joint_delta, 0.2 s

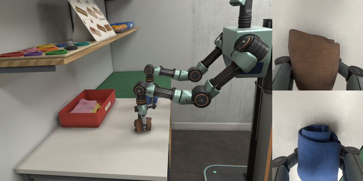R joints 38 -4 66 -3 -104 69, 609 -204 19, 0 1 -100, 39 -92 0, 21, tips 0 -22 145, 12 15 146, -12 16 146. L joints 38 -4 65 -3 -103 -69, 609 204 18, 0 0 -100, -33 95 0, 21, tips 0 23 145, 12 -16 146, -12 -14 146. Torso joints 672. Base. Camera 416 1320 630, 18 -93 -32, -98 -17 -7

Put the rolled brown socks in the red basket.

R503500518502483495498t500502500i500499500m500499500 L503499518497483504499t500501500i500502500m500502500 B500500500
